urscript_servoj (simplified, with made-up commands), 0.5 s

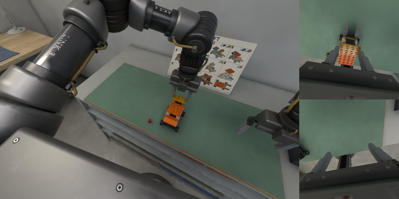R joints 121 43 -116 137 -71 13 9, 391 -280 170, 0 0 -100, -15 -99 0, 110. L joints 111 0 -109 92 -70 20 -6, 504 9 158, 0 0 -100, -15 -99 0, 56. Torso joints 775. Base. Head 19 52. Camera 122 25 584, 58 20 -78, 33 -94 0
right: servoj([2.1167, 0.7563, -2.0271, 2.3896, -1.2443, 0.2191, 0.1556])
right: rq_move(0)
left: servoj([1.9323, -0.0006, -1.9092, 1.6061, -1.2181, 0.3476, -0.1124])
left: rq_move(124)
set_torso([0.775])
set_base([0.000, 0.000, 0.0000])
set_head([0.3361, 0.9018])

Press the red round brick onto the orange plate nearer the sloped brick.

right: servoj([2.1144, 0.7550, -2.0279, 2.3859, -1.2440, 0.2183, 0.1530])
left: servoj([2.0361, 0.1854, -1.9078, 1.9859, -1.1608, 0.3207, 0.0696])
left: rq_move(187)
